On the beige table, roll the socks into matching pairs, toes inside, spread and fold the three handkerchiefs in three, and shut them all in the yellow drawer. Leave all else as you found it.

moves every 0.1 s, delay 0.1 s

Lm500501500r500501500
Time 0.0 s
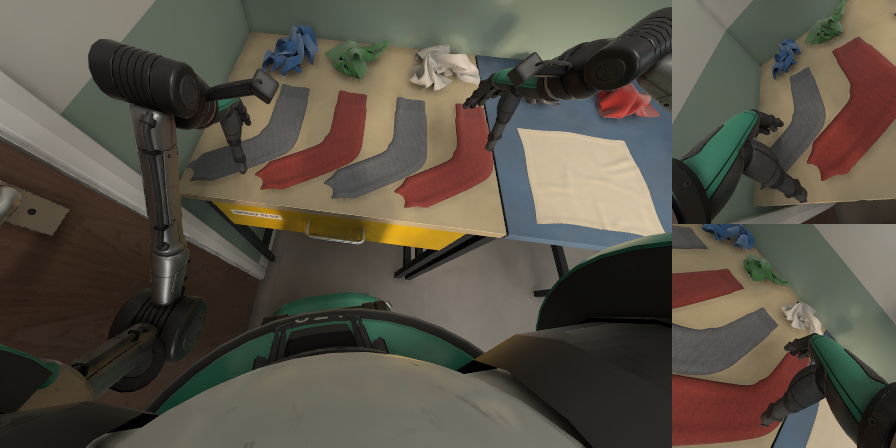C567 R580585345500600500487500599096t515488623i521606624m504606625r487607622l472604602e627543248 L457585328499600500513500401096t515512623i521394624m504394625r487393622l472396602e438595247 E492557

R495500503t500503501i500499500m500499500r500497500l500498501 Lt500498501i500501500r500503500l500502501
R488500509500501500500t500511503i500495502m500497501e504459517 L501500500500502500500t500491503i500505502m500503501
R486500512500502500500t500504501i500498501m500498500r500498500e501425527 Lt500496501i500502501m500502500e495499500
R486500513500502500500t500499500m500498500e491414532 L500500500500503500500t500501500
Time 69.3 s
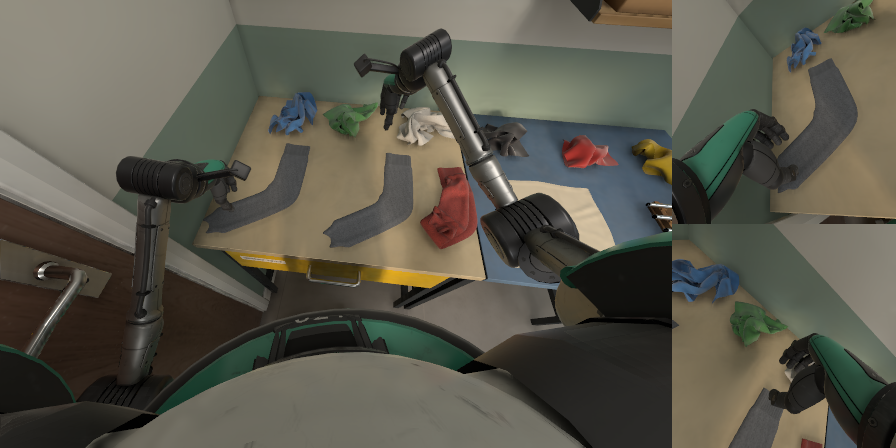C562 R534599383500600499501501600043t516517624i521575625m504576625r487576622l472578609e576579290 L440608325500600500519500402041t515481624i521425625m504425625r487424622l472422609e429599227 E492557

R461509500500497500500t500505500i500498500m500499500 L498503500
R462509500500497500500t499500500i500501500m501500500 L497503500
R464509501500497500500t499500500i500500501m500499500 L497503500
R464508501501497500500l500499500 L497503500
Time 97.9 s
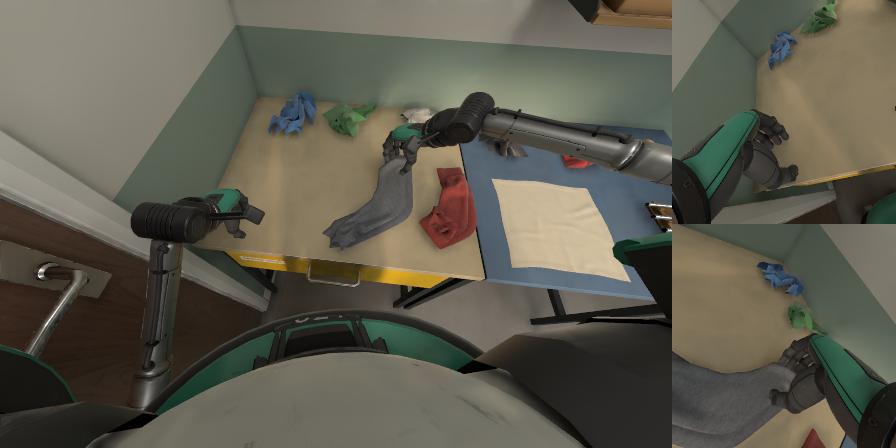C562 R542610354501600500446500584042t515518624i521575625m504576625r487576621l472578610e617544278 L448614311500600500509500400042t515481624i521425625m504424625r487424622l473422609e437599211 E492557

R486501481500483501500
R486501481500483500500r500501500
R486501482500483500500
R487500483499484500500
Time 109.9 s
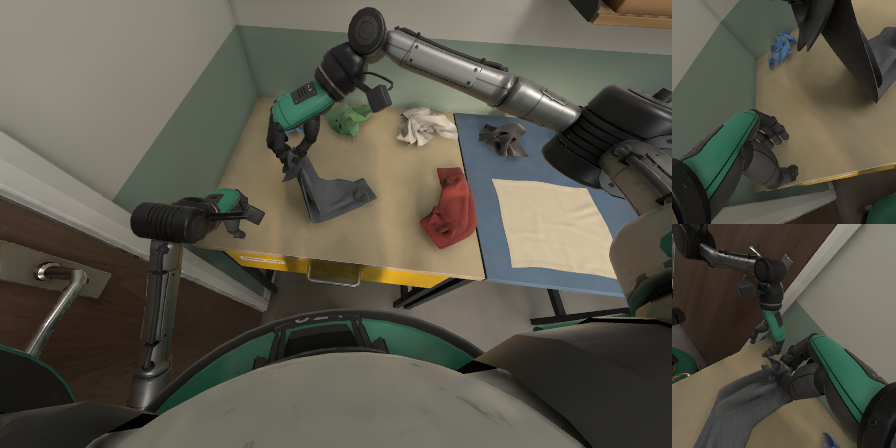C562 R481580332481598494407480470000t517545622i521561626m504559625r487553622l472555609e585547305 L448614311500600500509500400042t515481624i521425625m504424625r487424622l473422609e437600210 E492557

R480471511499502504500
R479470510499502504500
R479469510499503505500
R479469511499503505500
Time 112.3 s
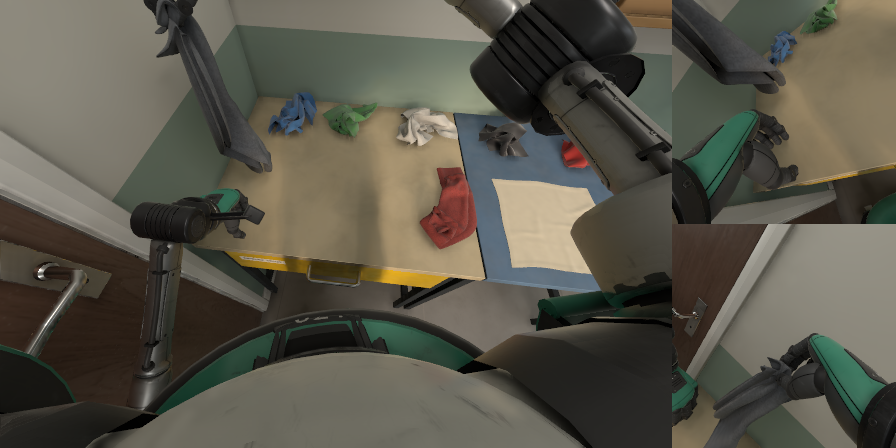C562 R449533347459591492411458482000t517545622i522561626m504559625r487553622l472555609e553529313 L448614311500600500509500400042t515481624i521425625m504424625r487424622l473422609e437599210 E492557

hold
hold
hold
hold
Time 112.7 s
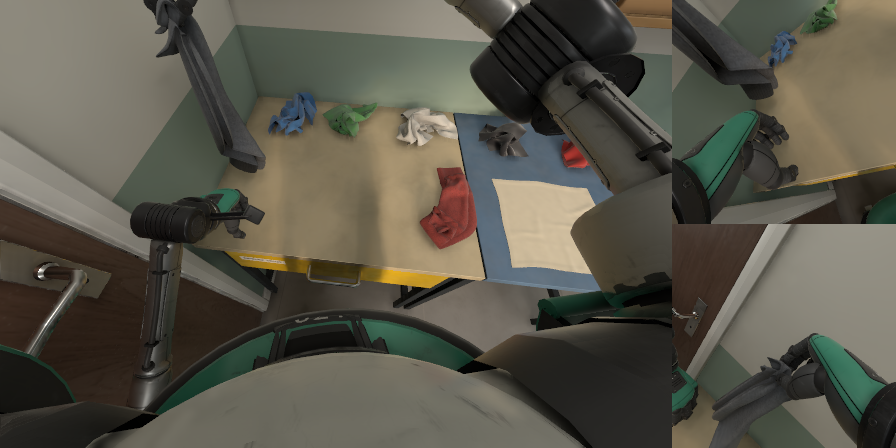C562 R449533347459591492411458482000t517545622i522561626m504559625r487553622l472555609e553529313 L448614311500600500509500400042t515481624i521425625m504424625r487424622l473422609e437599210 E492557

hold
hold
hold
hold
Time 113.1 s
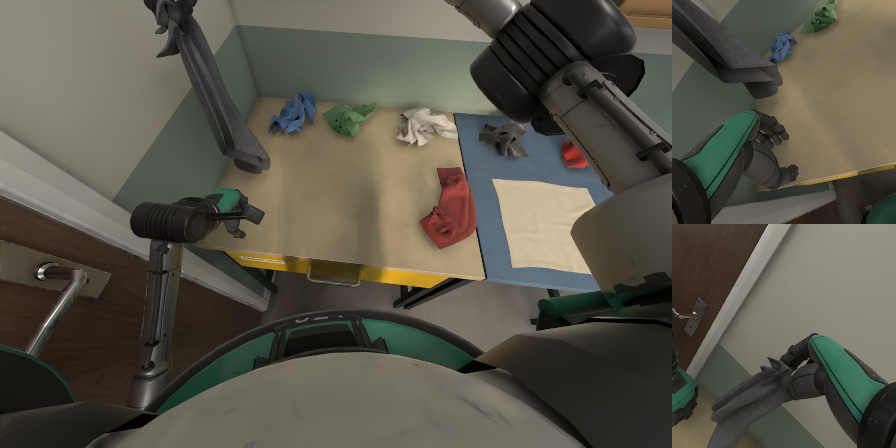C562 R449533347459591492411458482000t517545622i522561626m504559625r487553622l472555609e553529313 L448614311500600500509500400042t515481624i521425625m504424625r487424622l473422609e437599210 E492557

hold
hold
hold
hold
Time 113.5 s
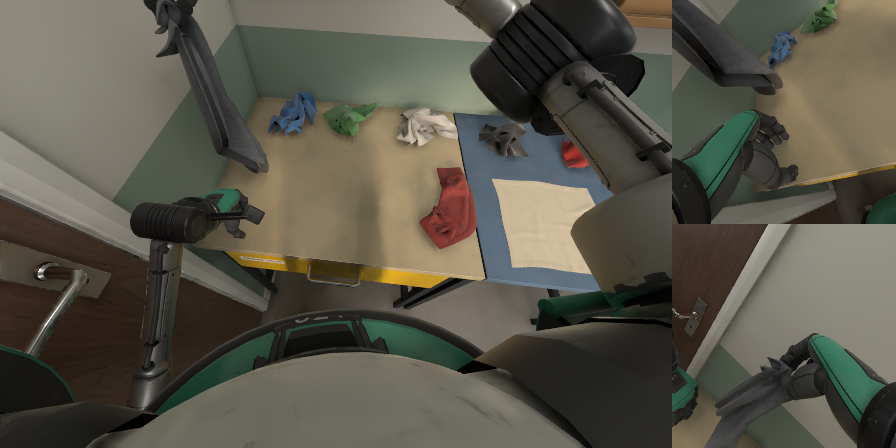C562 R449533347459591492411458482000t517545622i522561626m504559625r487553622l472555609e553529313 L448614311500600500509500400042t515481624i521425625m504424625r487424622l473422609e437599210 E492557

hold
hold
hold
hold
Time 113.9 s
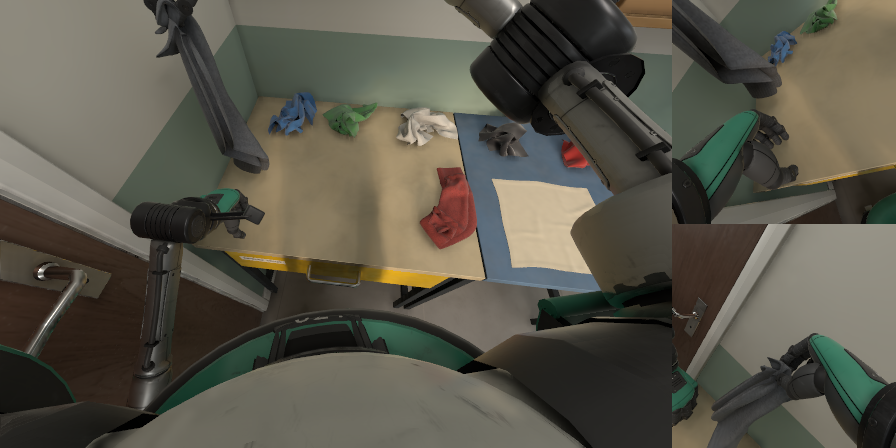C562 R449533347459591492411458482000t517545622i522561626m504559625r487553622l472555609e553529313 L448614311500600500509500400042t515481624i521425625m504424625r487424622l473422609e437599210 E492557

hold
hold
hold
hold
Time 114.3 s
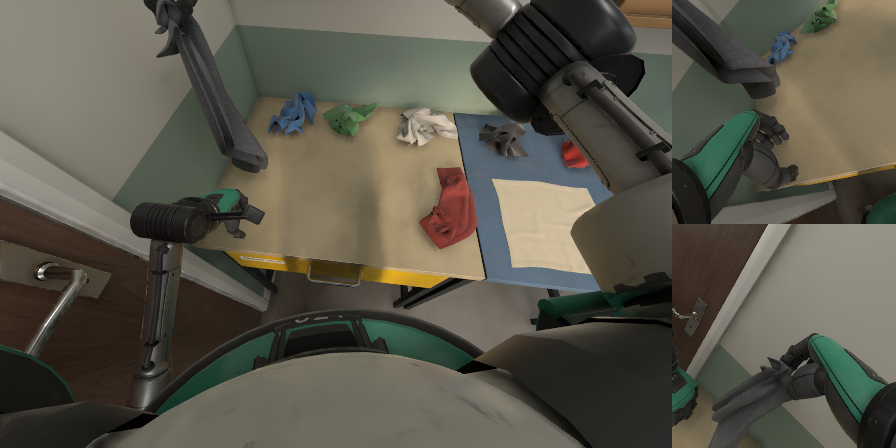C562 R449533347459591492411458482000t517545622i522561626m504559625r487553622l472555609e553529313 L448614311500600500509500400042t515481624i521425625m504424625r487424622l473422609e437599210 E492557

hold
hold
hold
hold
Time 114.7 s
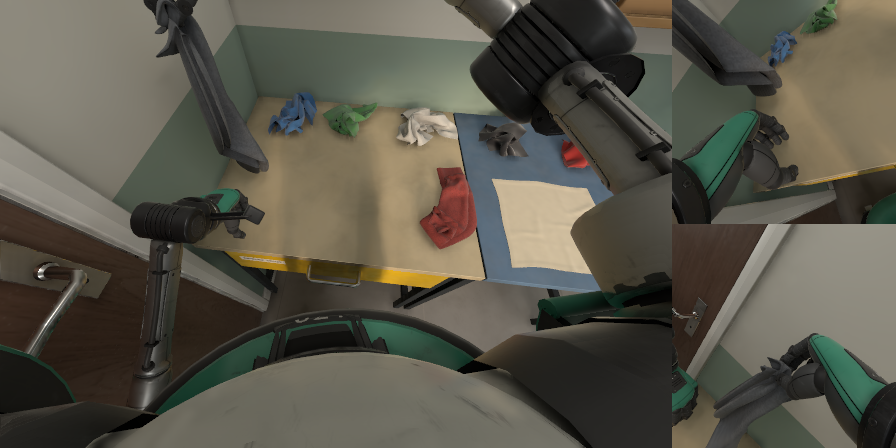C562 R449533347459591492411458482000t517545622i522561626m504559625r487553622l472555609e553529313 L448614311500600500509500400042t515481624i521425625m504424625r487424622l473422609e437599210 E492557

hold
hold
hold
hold
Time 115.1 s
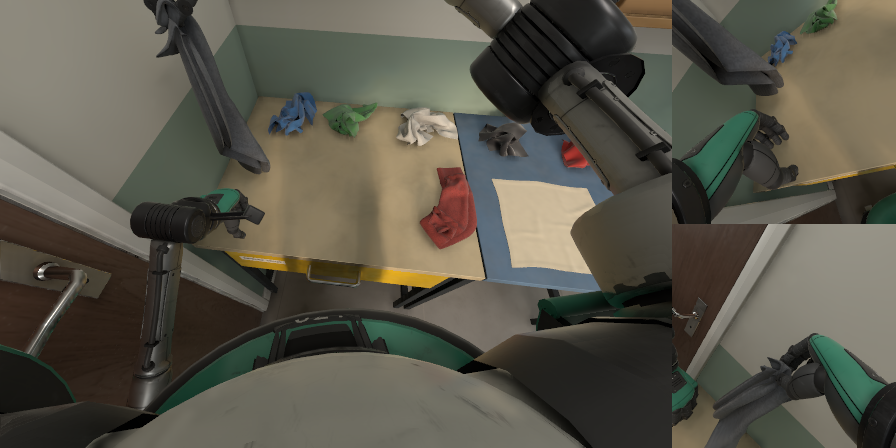C562 R449533347459591492411458482000t517545622i522561626m504559625r487553622l472555609e553529313 L448614311500600500509500400042t515481624i521425625m504424625r487424622l473422609e437599210 E492557

hold
hold
R498507500500501499500e501499500
R497514500500501498500
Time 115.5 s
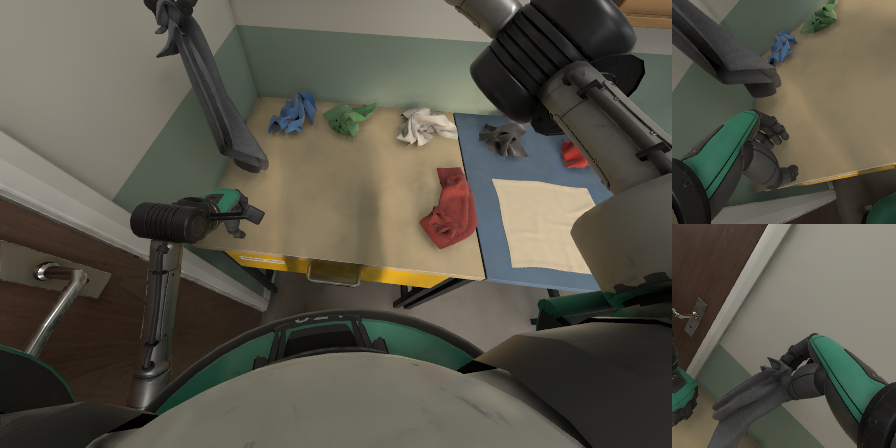C562 R448533347459591492411458482000t517545622i522561626m504559625r487553622l472555609e553529313 L448614311500600500509500400042t515481624i521425625m504424625r487424622l473422609e437599210 E492557

R497518500500502498500
R497518500500502498500
R499518500501502498500
R500518499501501497500
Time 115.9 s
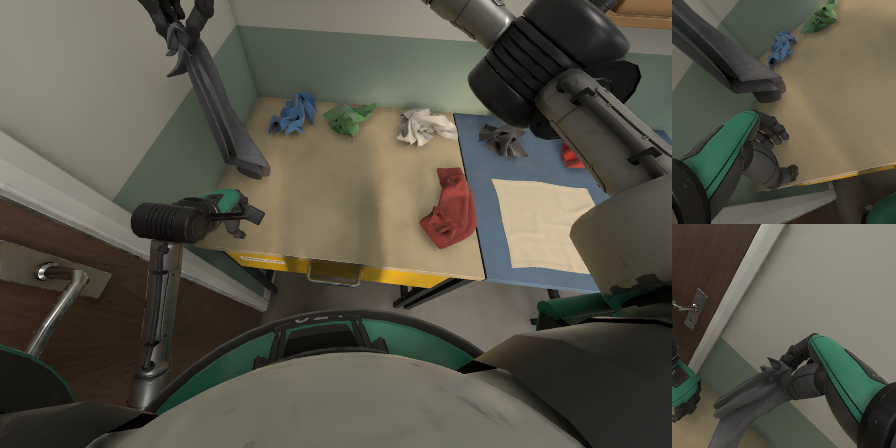C562 R447540347461592493409461485000t517545622i522561626m504559625r487553622l472555609e553531313 L448614311500600500509500400042t515481624i521425625m504424625r487424622l473422609e437599210 E492557

R502518499501501496500
R504518499501500496500
R509519498501500496500
R514520498501500495500e513503500
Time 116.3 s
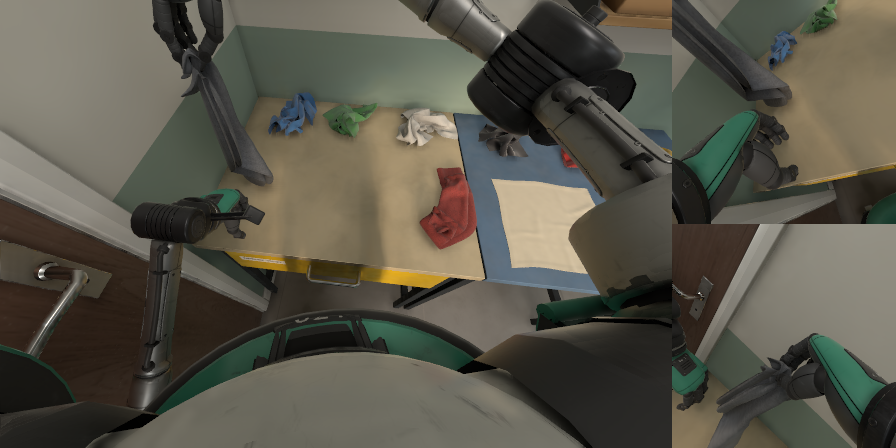C562 R449548347466594495407466485000t516545622i522561626m504559625r487553622l472555609e555533313 L448614311500600500509500400042t515481624i521425625m504424625r487424622l473422609e437599210 E492557

R518520498500500495500e517503499
R521519497500500495500
R523520496501500495500
R525519496501500495500
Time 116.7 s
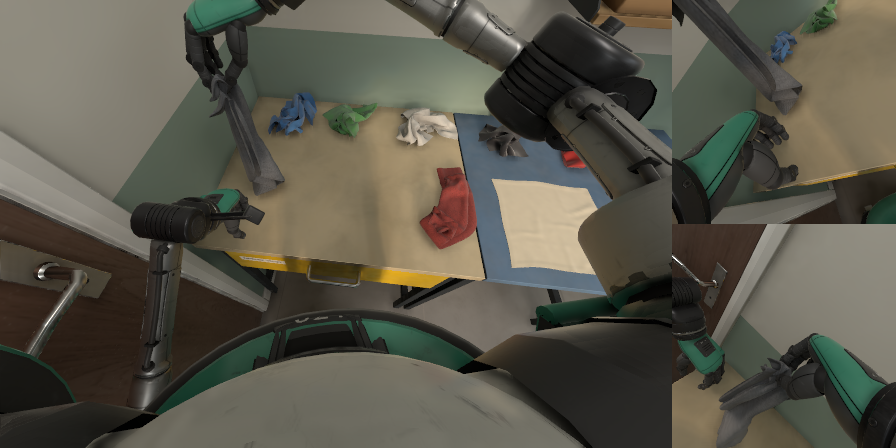C562 R456556346473596496405472485000t516545622i522561626m504559625r487553622l472555609e561535313 L448614311500600500509500400042t515481624i521425625m504424625r487424622l473422609e437599210 E492557

R526520496501500495500
R526521496500500495500
R525520496500500495500
R523520496500500495500
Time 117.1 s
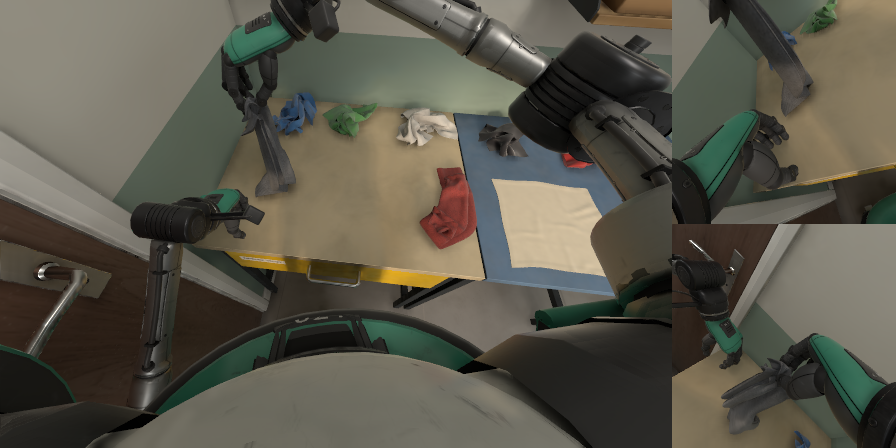C562 R467565344479598497403479485000t516545622i522561626m504559625r487553622l472555609e570538311 L448614311500600500509500400042t515481624i521425625m504424625r487424622l473422609e437599210 E492557

R522520496501499494500e516500496
R522521496501499493500
R522521497501500493500
R522522496501500493500
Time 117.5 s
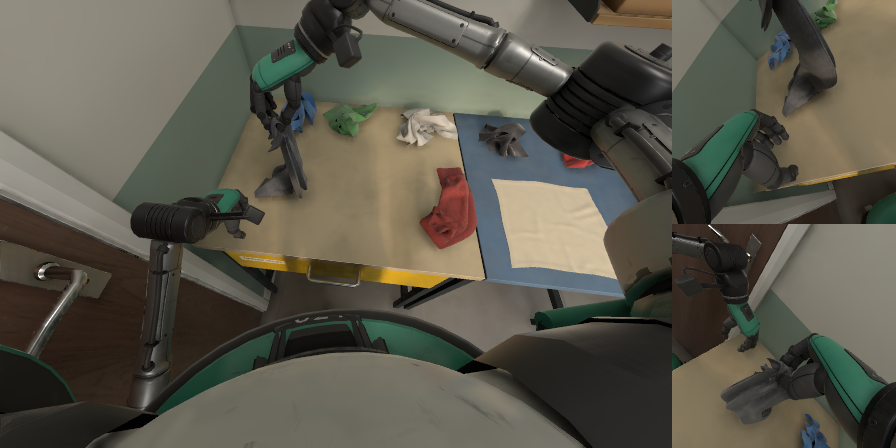C562 R476573343487599498402487484000t516545622i521560626m504559625r487553622l472555609e577539310 L448614311500600500509500400042t515481624i521425625m504424625r487424622l473422609e437599210 E492557

R522522496501500493500
R523523496501500493500
R523523496501500493500
R523522496501500493500
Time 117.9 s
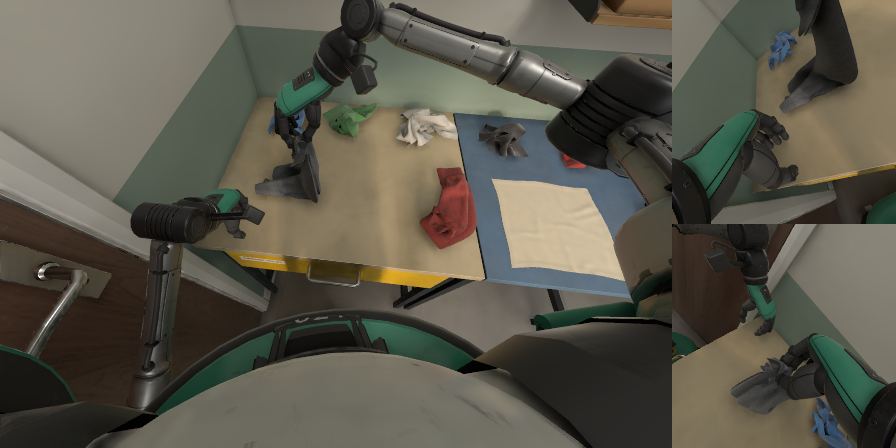C562 R486583341497600500401497484000t516544622i521560626m504559625r487553622l472555609e582540307 L448614311500600500509500400042t515481624i521425625m504424625r487424622l473422609e437599210 E492557

R523522497501500493500t502523488
R523522496501500493500
R524522496501500493500e512499494
R523521496501500493500
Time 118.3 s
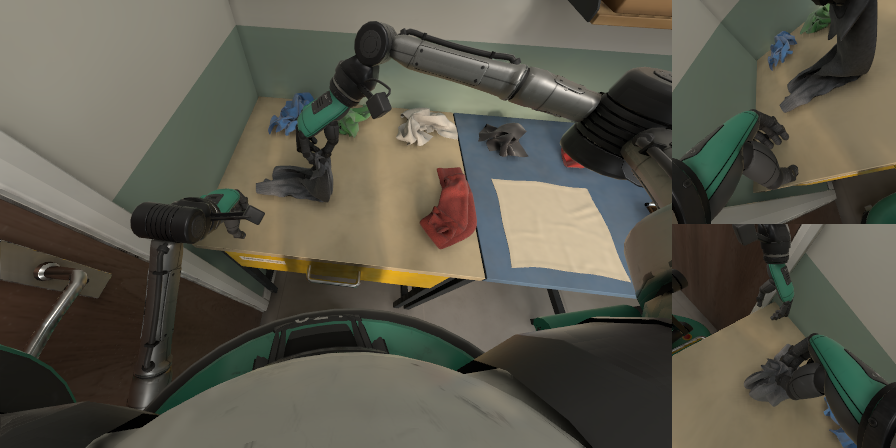C562 R496592340506600501401506484000t516544622i521560626m504558625r487553622l472555609e588542305 L448614311500600500509500400042t515481624i521425625m504424625r487424622l473422609e437599210 E492557

R523520497501500493500
R522520496501500493500
R521518496501500493500
R521518496501500493500
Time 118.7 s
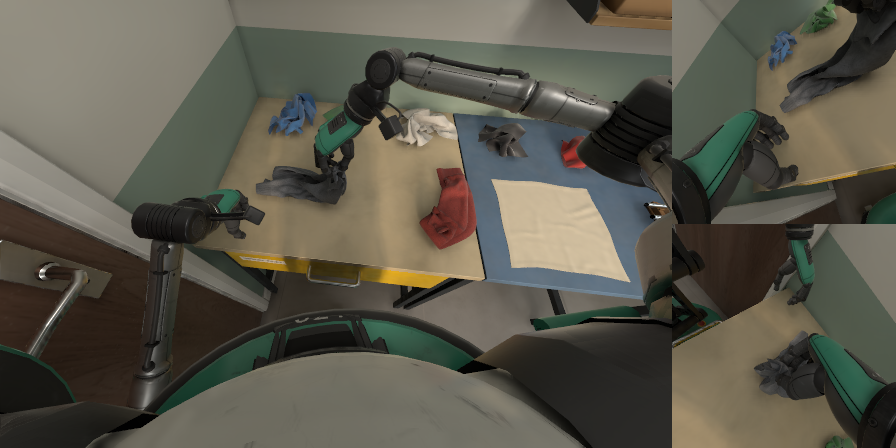C562 R505601339516599503403516484000t516544622i521560626m504558625r487553622l472555609e592542303 L448614312500600500509500400042t515481624i521425625m504424625r487424622l473422609e437599210 E492557

R521517496501500493500
R521516496501500493500
R521515496501500493500
R521515496501499493500
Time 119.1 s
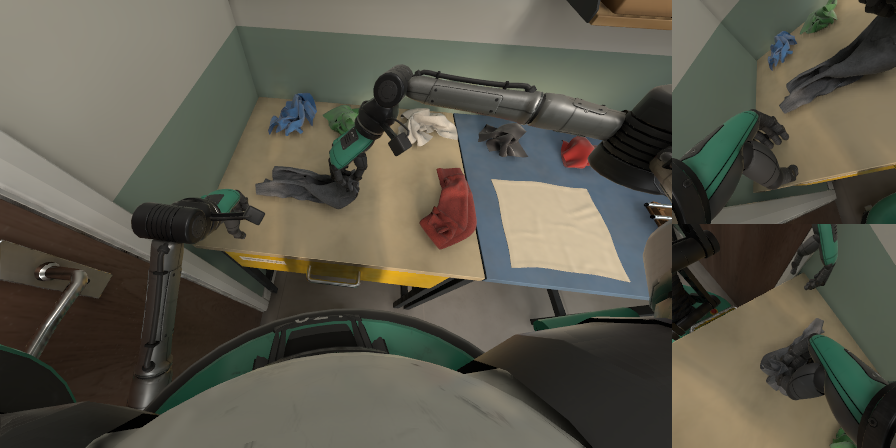C562 R514608337525597504405526485000t516544622i521560626m504558625r487553622l472555609e595543300 L448614312500600500509500400042t515481624i521425625m504424625r487424622l473422609e437599210 E492557

R522515496501500492500
R521514496501500492500i499482493
R520513496501500493500e506497497
R520513496501500493500i498482493
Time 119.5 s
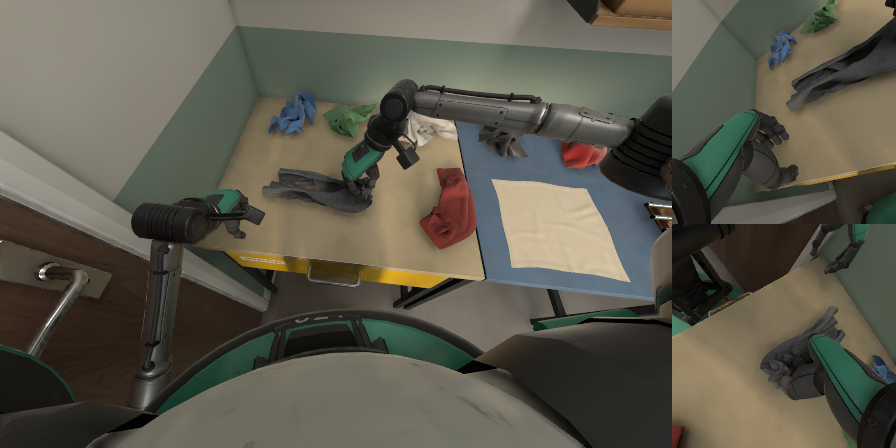C562 R524614336535593506408536485000t516544622i522560625m504558625r487553622l472555609e598543298 L448614312500600500509500400042t515481624i521425625m504424625r487424622l473422609e437599210 E492557

R518512497501500493500r500499500l500499500
R517512497501500492500
R516511497501500492500
R515510497502500493500
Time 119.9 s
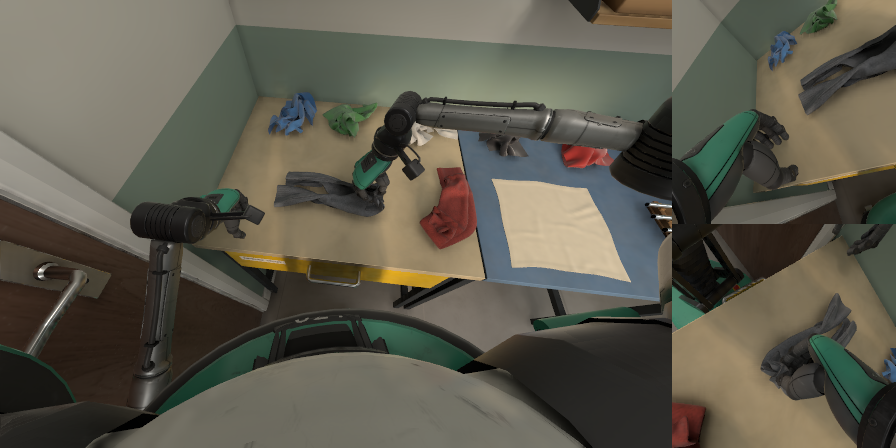C562 R531618334545589507412546485000t516544622i521559625m504558625r487553622l472554609e600543297 L448614311500600500509500400042t515481624i521425625m504424625r487424622l473422609e437599210 E492557

R513509498502500494500
R512509498501500495500
R511508499500500496500
R510507499500500496500
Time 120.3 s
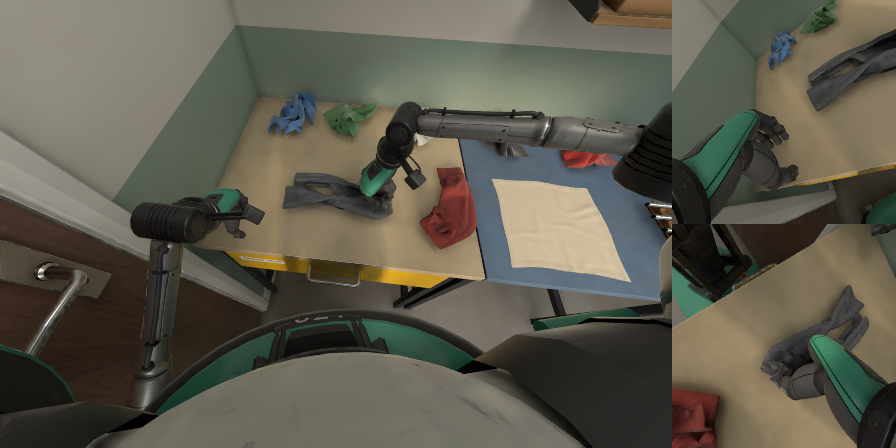C562 R537622334552585508416552487000t516544622i521559625m504558625r487552622l472554609e601543296 L448614311500600500509500400042t515481624i521425625m504424625r487424622l473422609e437599211 E492557

R508506499501500496500
R507506498501500496500
hold
hold
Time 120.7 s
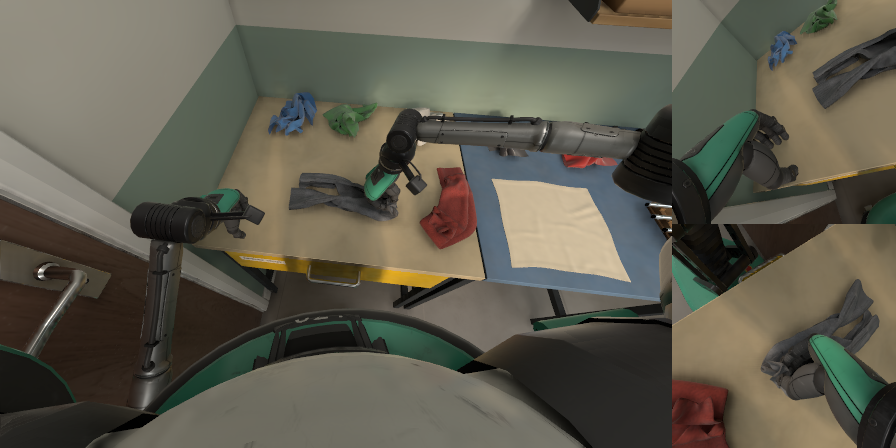C562 R541625333556582509419557487000t516544622i521559625m504558625r487552622l472554609e601544296 L448614311500600500509500400042t515481624i521425625m504424625r487424622l473422609e437599210 E492557

hold
hold
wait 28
R491490502500501504500 L500497502503497498500t500501500i500499500r500499500l500499500e495498497
R483482505499501508500 L500495503505494495500t500502500i500498500m500498500r500498500l500498500e490497495
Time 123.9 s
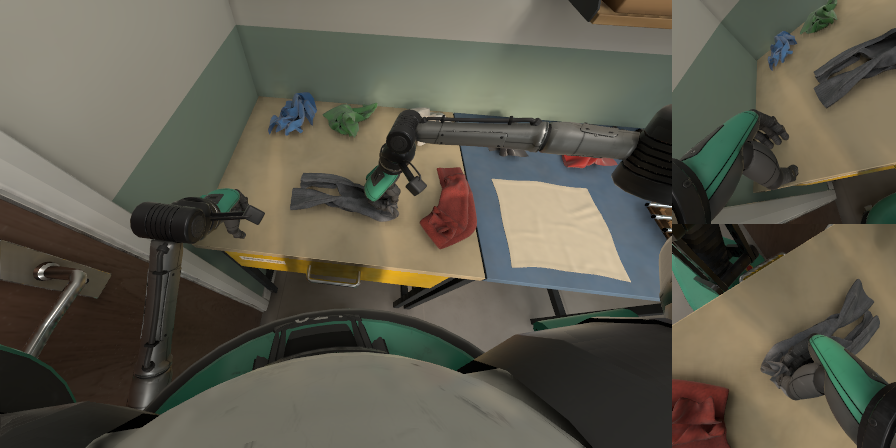C562 R540625333556582509419557487000t516544622i521559625m504558625r487552622l472554609e601544296 L448614311500600500510500400042t515481624i521425625m504424625r487424622l473422609e437599210 E492557

R479476506499502510500 L500494504506493493500e493497493
R479477505499502510500 L500495503506493492500t501502500i500498500m500498500r500498500l500498500e496498492
R479476505499503511500 L501494504506493493500e499498492
R480476506499503511500 L501494504506493493500t500502500i500498500m500498500r500498500l500498500e498498492
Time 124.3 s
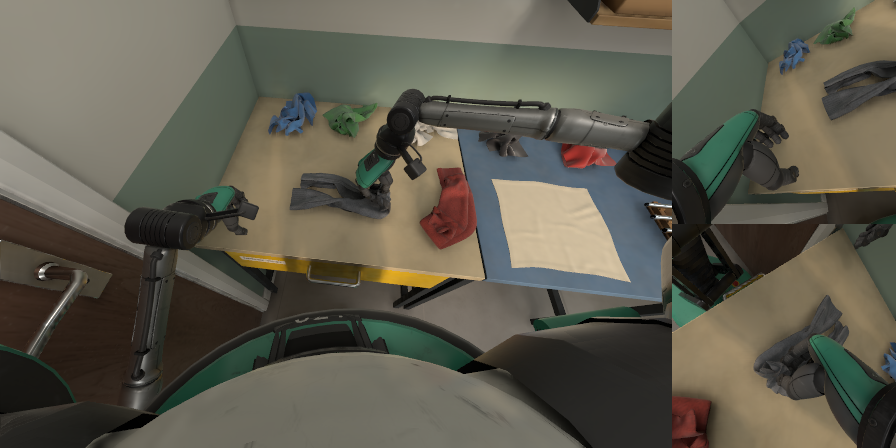C562 R531615335544589507411545489000t515544622i521559625m504558625r487552622l472554609e601542297 L449612313510599509520507402046t515483624i521422625m504422625r487422622l473420610e434598208 E492557

R480475507499503511500 L501494504507493493500e502498492
R480476506499502511500 L501495504506493493500t500502500i500498500m500498500r500498500l500498500e505499491
R480475506499502511500 L501495504506493493500e501498492
R480474506499502511500 L501494504506493493500t500502500i500498500m500498500r500498500l500498500e495497493
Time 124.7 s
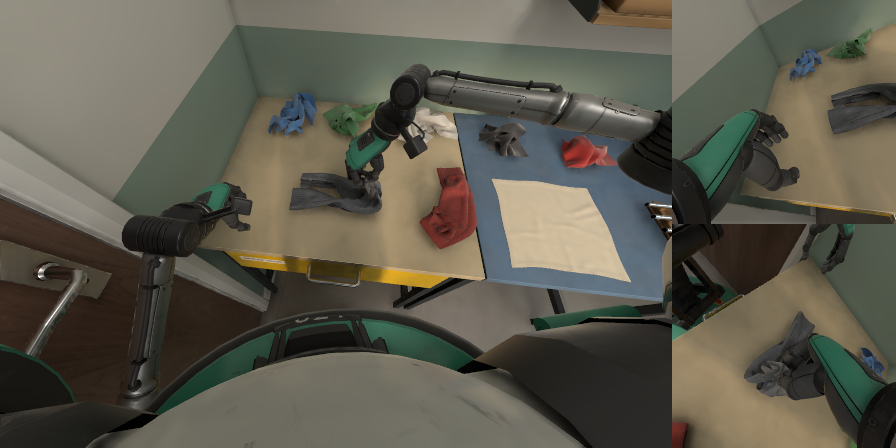C562 R523606338530595504405530491000t515544622i521559626m504558625r487552622l472554609e601541297 L449609316518597519530513405050t515485624i521420625m504420625r487420622l473418610e435598205 E492557

R480474506499503510500 L501495503506493493500m500499500e499498492
R480473506499503510500 L502495504507493493500t500502500i500498500m500498500r500498500l500499500e506499492
R481473506499503511500 L502496504507493493500t500502500e504498492
R482473506499502511500 L502496504506493493500t500502500i500498500m500498500r500498500l500499500e498497493
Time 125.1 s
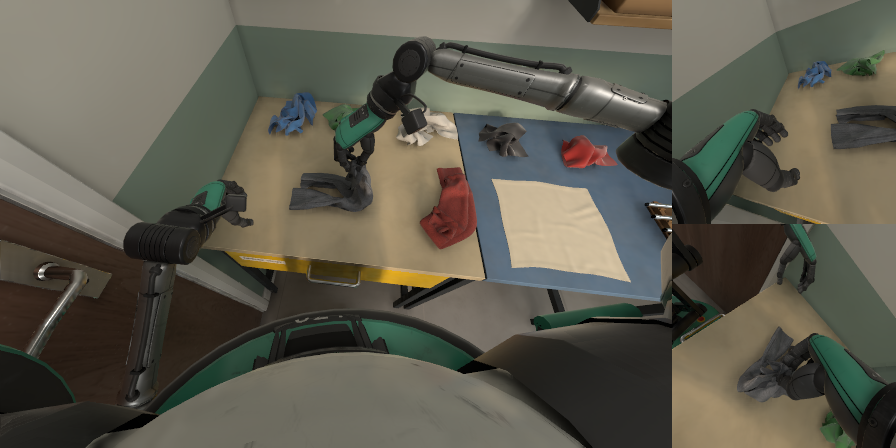C562 R514595340516599502401516495000t515545622i521559626m504558625r487552622l472554609e600539298 L450607318525592530541518410054t515487624i521418625m504419625r487418622l473416610e435597202 E492557

R481472507499502511500 L502496503506493493500t500502500e500497493
R480472507499503511500 L501496503506493493500l500498500e501498493
R481472506500503510500 L502497503507493492500e500498493
R481471506501504508500 L502496504507492491500t500501500i500499500m500499500r500499500e499497493
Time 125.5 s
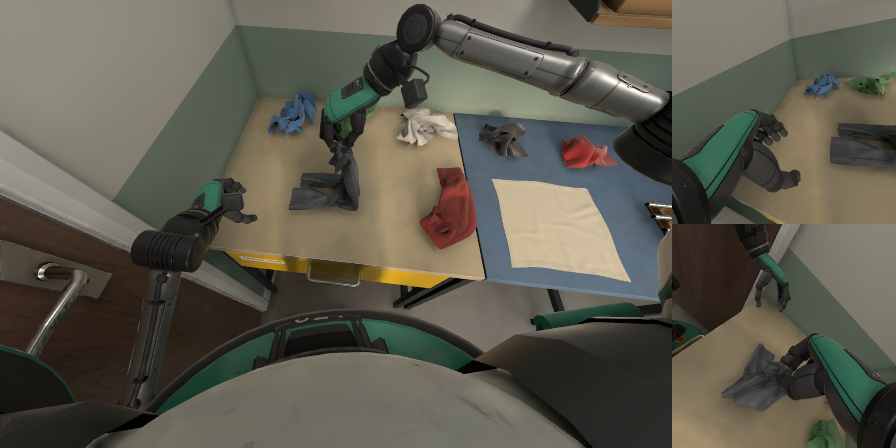C562 R505584343501600500400501498000t515545622i521559626m504558625r487552622l472554609e599539299 L451605319531586540551521417057t515489624i521417625m504417625r487417622l472414610e435596199 E492557

R481470506501504507500 L502497504507492491500e506497492
R481470507501505507500 L502496504508492491500t500502500m500499500r500499500l500499500e508497492
R481470506501504508500 L502497503508492490500e506498493
R481469507501504508500 L503497503507492490500i500499500m500499500r500499500e504498494
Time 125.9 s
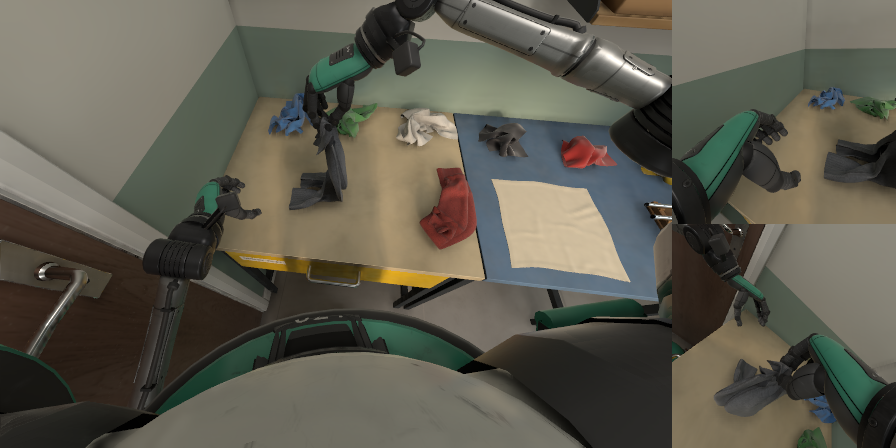C562 R497572345490600502401490504000t515545622i521559626m504558625r487553622l472554609e596536301 L452604322536577552563522425059t515490624i521416625m504416625r487416622l472413609e437595196 E492557

R481468507501504508500 L503497504507492491500e505499495
R481467507501505507500 L503497504508492491500t500501500i500498500m500498500r500498500l500499500e507498496
R482468507501505507500 L503498503508492491500e509499495
R482467507501504508500 L503497503507492490500t500501500e511499496
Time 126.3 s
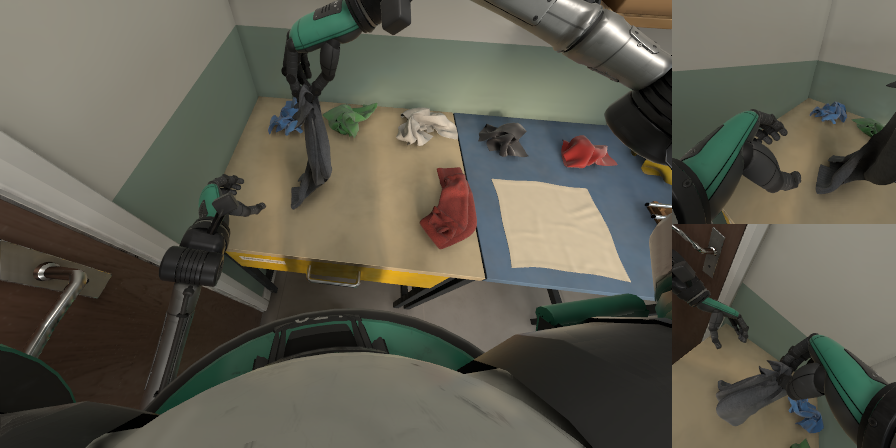C562 R489559348480598504403480510000t515545622i521559626m504558625r487553622l472554609e593534303 L453602324539566564573520435061t515491624i521415625m504415625r487414622l472412609e439594194 E492557

R482467508501504508500 L504497504507492490500e512500498
R482466508501505508500 L504497504507492491500t500501500m500499500e513500498
R482466508501505507500 L504498504507492491500l500499500e515500498
R482465508502504507500 L504498504508492490500t500502500i500499500r501499500e516500499
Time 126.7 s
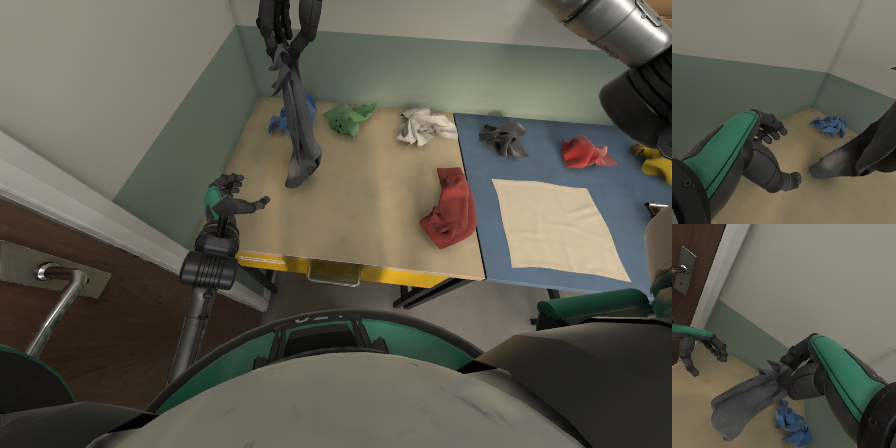C562 R481545352470595506406469516000t515545622i521559626m504559625r487553622l472554609e589531306 L455601326539554575583515446063t515492624i521414625m504414625r487414622l472411609e443594193 E492557

R482464508502504508500 L504498504508492490500t500501500e517500499
R482465508501505508500 L504498504507492491500t500501500i500498500m500499500r500498500e518500500
R482463508501505508500 L504498504507492491500l500498499e519499501
R484465507501504507500 L504498504507493491500e515500502
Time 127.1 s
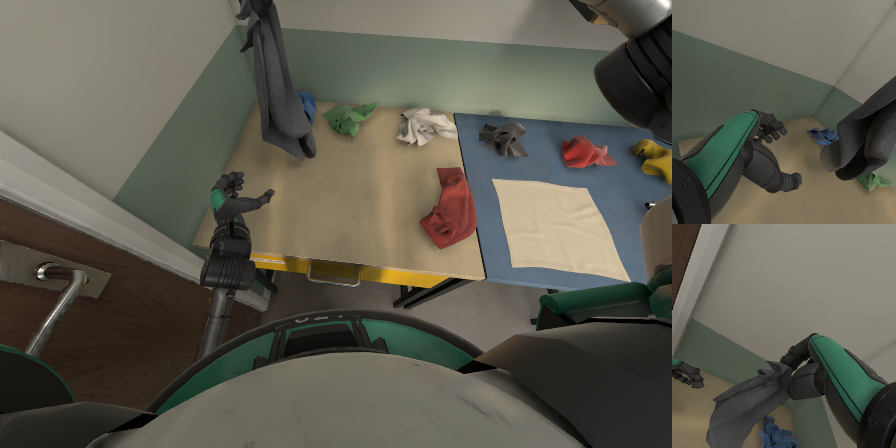C562 R474531355461591510411460521000t515545622i521560626m504559625r487552622l472554609e583526308 L456599328536540584590509457065t515493624i522413625m504413625r488412622l473412609e450594193 E492557

R489477504 L503499503505495494500e497502504
R496492502501501502500 Le476504506
Ll499497499e463504508
Le459503510
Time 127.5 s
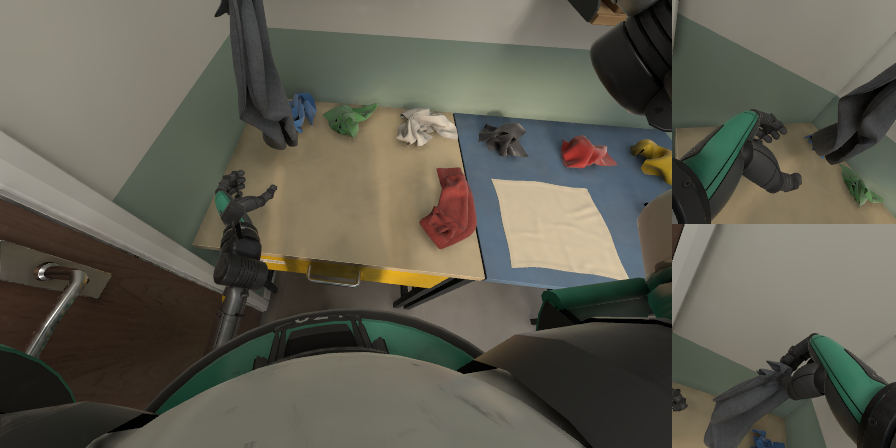C562 R470523357456589512414455522000t515545622i521560626m504559625r487552622l472554609e579523309 L457599329534532588593505463066t515493624i522412625m504413625r487412622l473413610e449595194 E492557

Le459502513
R498496500500501501500 L500499500500500499500t500501500m500499500e465500513
R492483503500502503500 L502499501503497496500e488502508
R488473506501503505500 L504499503505495493500
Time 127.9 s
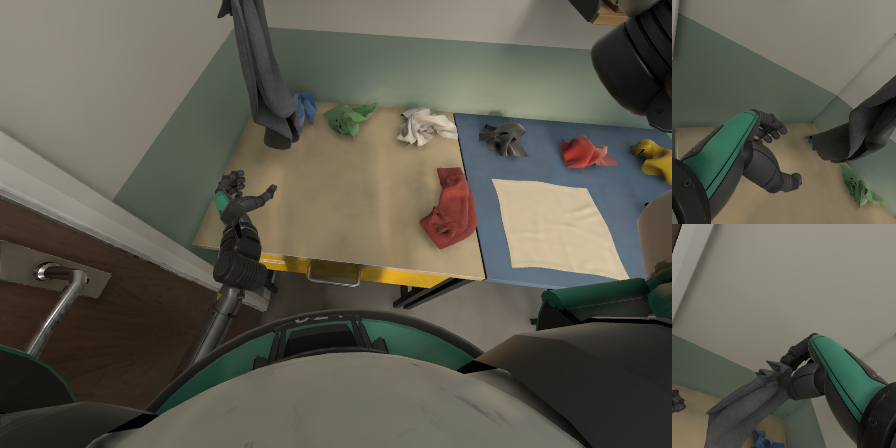C562 R469522357456589513414454523000t515545622i521560626m504559625r487552622l472554609e580523309 L457599329534532589593504463066t515494624i522412625m504412625r487412622l473413610e434596199 E492557

R491479504 L503500502504496495500
hold
hold
hold
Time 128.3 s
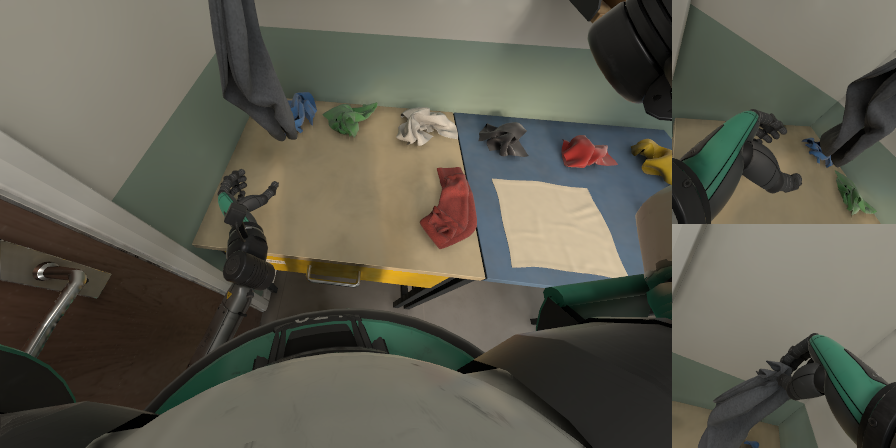C562 R466515358453587514417450525000t515545622i521560626m504559625r487552622l472554609e576520310 L458598330531526592595500468067t515494624i522412625m504412625r487412622l473413610e437596199 E492557

hold
R500499500 L500499500
hold
hold
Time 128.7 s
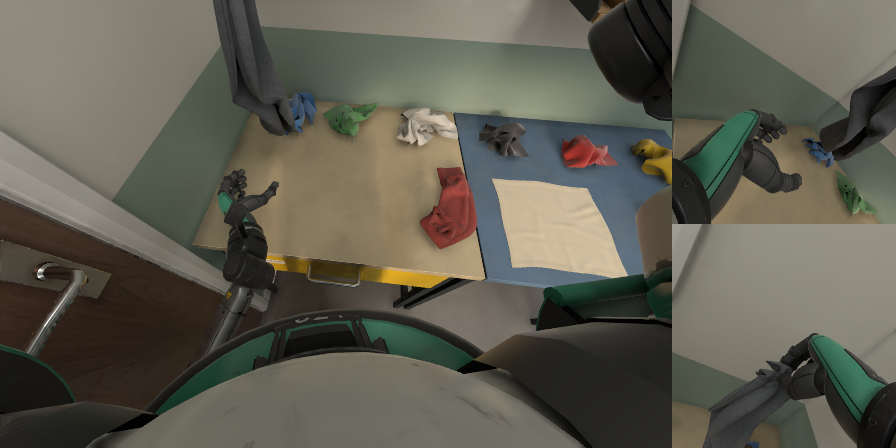C562 R466515358452587514417450525000t515545622i521560626m504559625r487552622l472554609e576520310 L458598330531526591595500468067t515494624i522412625m504412625r487412622l473413610e437596199 E492557

hold
hold
hold
hold
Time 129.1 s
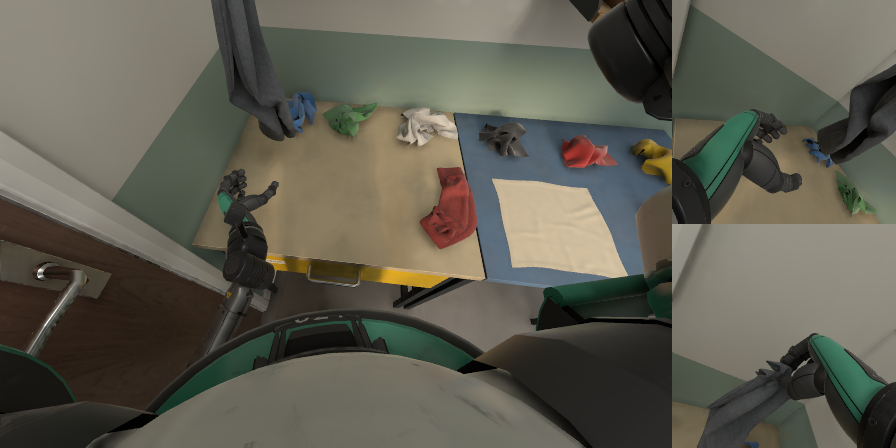C562 R466515358452587514417450525000t515545622i521560626m504559626r487552622l472554609e576520310 L458598330531526591595500468067t515494624i522412625m504412625r487412622l473413610e437596199 E492557

L500500500
hold
hold
hold
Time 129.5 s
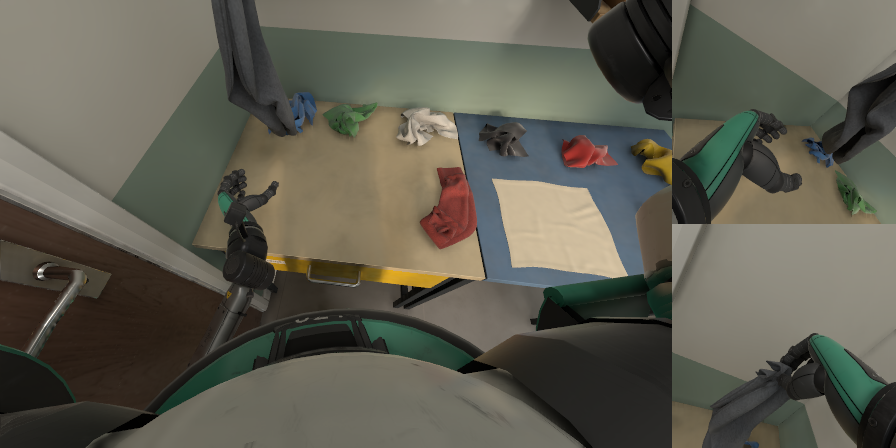C562 R466515358452587514417450525000t515545622i521560626m504559626r487552622l472554609e576520310 L458598330531526591595500468067t515494624i522412625m504412625r487412622l473413610e437596200 E492557

hold
hold
hold
hold
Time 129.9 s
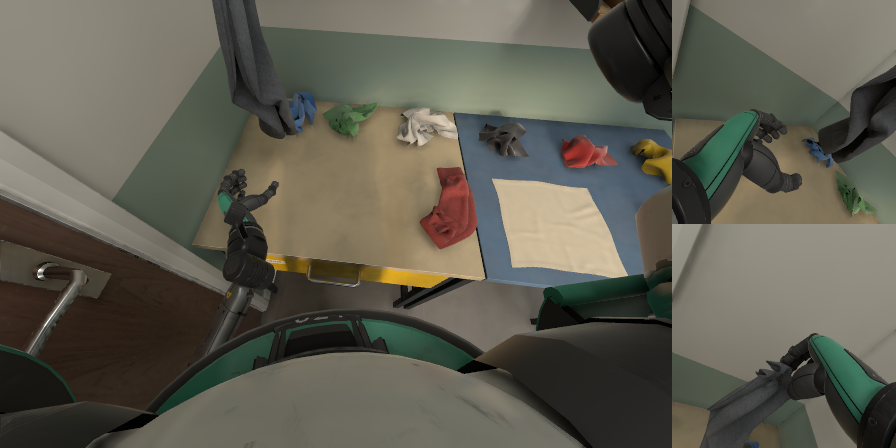C562 R466515358452587514417450525000t515545622i521560626m504559625r487553622l472554609e576520310 L458598330531526591595500468067t515494624i522412625m504412625r487412622l473413610e437596199 E492557

hold
hold
L501499502
L507495513t500501500i499499500r500499500l499496499e502505517
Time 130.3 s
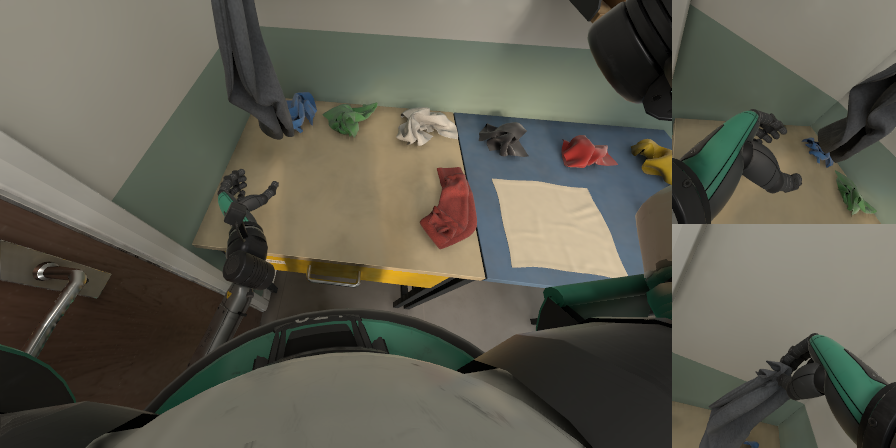C562 R466515358452587514417450525000t515545622i521560626m504559626r487552622l472554609e576520310 L458598330531526591595500468067t515494624i522412625m504412625r487412622l473413610e437596200 E492557

L513490525t500502500i499498500m500499500r500498500l499495499e499509534
L516487532e498510543
L515489531m500498500e496508544
L514490529l500498499e499506539
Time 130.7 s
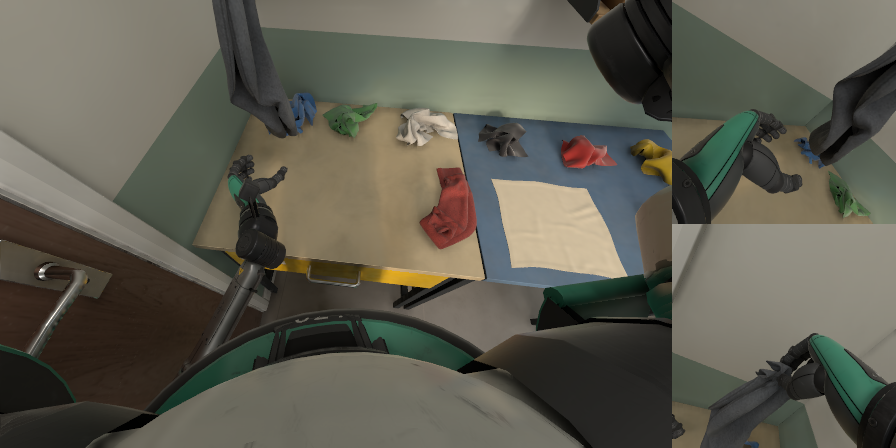C562 R466515358452587514417450525000t515545622i521560626m504559625r487552622l472554609e576520310 L462595340531526592595501468070t515496624i521411625m504411625r487410622l472410609e436599211 E492557

L512490526t500502500i500499500r500499500l500497499e499503536
L511492524e497500534
L509493522e494498532
L507495520e497498527
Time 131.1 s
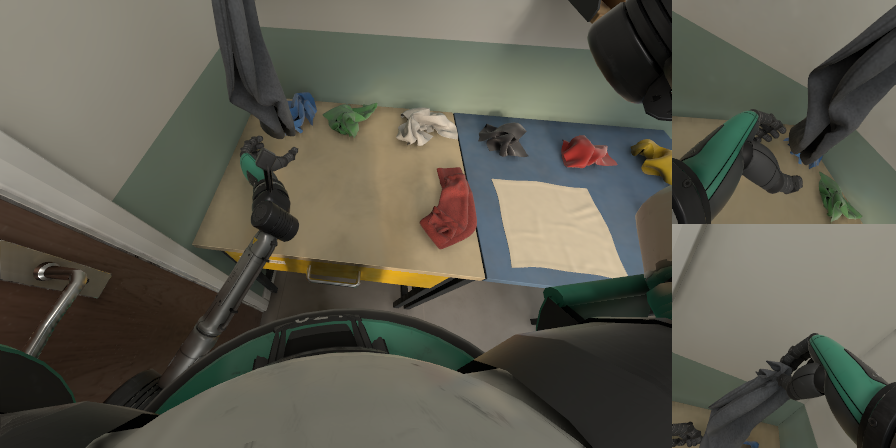C562 R466515358452587514417450525000t515545622i521560626m504559626r487552622l472554609e576520310 L467591350531526592595500468072t515497624i521410625m504410625r487409622l472408608e436601226 E492557

L506496518e497497524
L506497517e495496524
L505497516e497496521
L504497515
